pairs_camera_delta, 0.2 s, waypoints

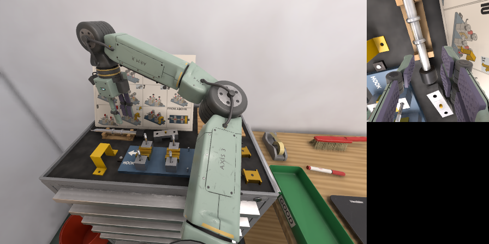R -219 -24 510, 0 80 60, 33 -57 75, 37. Base. Camera 1348, 0 -79 -61

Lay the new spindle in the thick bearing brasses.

position x=-28 y=+10 z=+1 rotation rx=+0.2 ry=-8.1 rz=-6.2 | base forward=+0 left=+0 turn_left=+0.0
